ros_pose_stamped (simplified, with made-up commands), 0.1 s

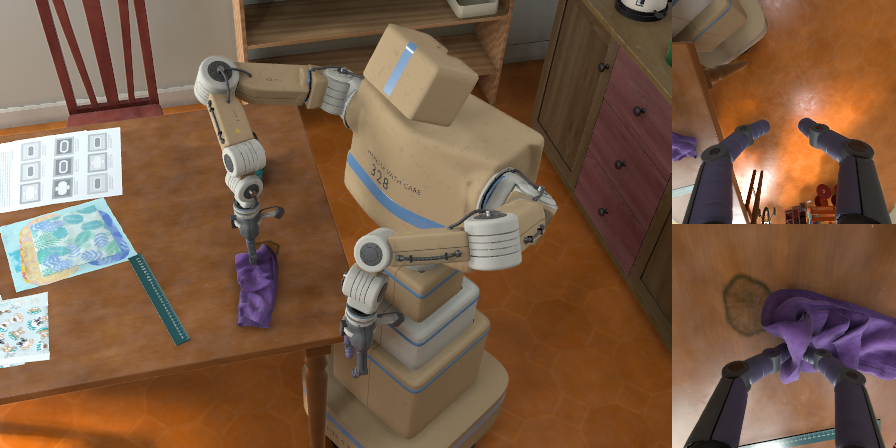R 352 -250 819, 0 0 -100, 53 85 0, 3, tips 0 0 144, 0 20 145. L 450 204 935, 8 -3 -100, 49 87 1, 30, tips 0 24 146, 0 -23 147. Base. Camera 1105 828 2265, -48 -50 -72, -73 69 1
right_pose: {position: {x: 0.3524, y: -0.2504, z: 0.8186}, orientation: {x: -0.273, y: -0.962, z: -0.002, w: 0.001}}
right_gripper: {position: 0.0027}
right_thumb: {thumb_x: 0.0000, thumb_y: 0.0005, thumb_z: 0.1444}
right_index: {index_x: 0.0000, index_y: 0.0197, index_z: 0.1448}
left_pose: {position: {x: 0.4503, y: 0.2037, z: 0.9354}, orientation: {x: 0.252, y: 0.967, z: -0.006, w: 0.040}}
left_gripper: {position: 0.0302}
left_thumb: {thumb_x: 0.0000, thumb_y: 0.0237, thumb_z: 0.1458}
left_index: {index_x: 0.0000, index_y: -0.0231, index_z: 0.1468}
base: {forward: 0.0000, left: 0.0000, turn_left: 0.000}

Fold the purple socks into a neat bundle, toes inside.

right_pose: {position: {x: 0.3657, y: -0.2314, z: 0.8546}, orientation: {x: -0.289, y: -0.957, z: 0.000, w: 0.003}}
right_gripper: {position: 0.0000}
right_thumb: {thumb_x: 0.0000, thumb_y: 0.0273, thumb_z: 0.1245}
right_index: {index_x: 0.0000, index_y: -0.0222, index_z: 0.1202}
left_pose: {position: {x: 0.4503, y: 0.2038, z: 0.9354}, orientation: {x: 0.252, y: 0.967, z: -0.006, w: 0.041}}
left_gripper: {position: 0.0304}
left_thumb: {thumb_x: 0.0000, thumb_y: 0.0246, thumb_z: 0.1461}
base: {forward: 0.0000, left: 0.0002, turn_left: 0.000}
